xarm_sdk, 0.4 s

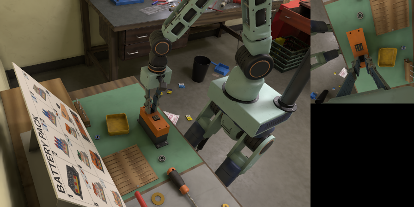R 366 -127 114, 2 1 -100, 100 -1 2, 17. Base. Camera 790 468 795, -44 -60 -67, -85 51 11
arm.set_servo_cartesian([366.0, -127.0, 113.6, 179.1, -0.8, 89.6])
arm.set_gripper_position(105)
base.move(0.0, 0.0, 0.0)

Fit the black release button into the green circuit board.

arm.set_servo_cartesian([365.6, -128.9, 115.6, 179.3, -0.9, 89.6])
arm.set_gripper_position(55)
base.move(-0.1, -0.1, 0.0)
